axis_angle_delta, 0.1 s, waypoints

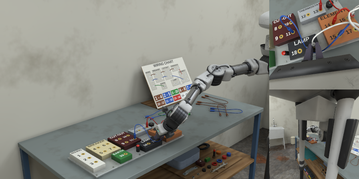R 479 651 55, 67 -10 -73, -14 -99 1, 10. Base. Camera -545 1742 772, 70 -65 -30, -68 -73 -2

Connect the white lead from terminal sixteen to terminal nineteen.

position: 0.0 0.0 0.1; rotation: -0.89 0.31 0.34 0.3; gripper: 0.0
base: 0.0 0.0 0.0
